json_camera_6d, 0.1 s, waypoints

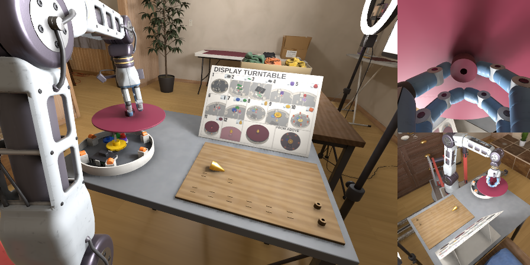R -230 -84 708, 4 86 51, -41 -45 79, 27, tips 19 -21 146, 18 22 146, -18 6 141, -18 -6 141. Base. Camera 1168, 5 -88 -48
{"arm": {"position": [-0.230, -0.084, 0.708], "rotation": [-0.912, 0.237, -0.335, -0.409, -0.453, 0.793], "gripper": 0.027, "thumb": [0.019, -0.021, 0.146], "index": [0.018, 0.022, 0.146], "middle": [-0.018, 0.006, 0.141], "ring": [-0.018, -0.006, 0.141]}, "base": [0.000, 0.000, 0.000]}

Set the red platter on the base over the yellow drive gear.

{"arm": {"position": [-0.253, -0.055, 0.661], "rotation": [-0.916, 0.230, -0.330, -0.401, -0.453, 0.796], "gripper": 0.013, "thumb": [0.019, -0.002, 0.139], "index": [0.018, -0.005, 0.135], "middle": [-0.018, -0.003, 0.137], "ring": [-0.018, 0.004, 0.137]}, "base": [0.000, 0.000, 0.000]}
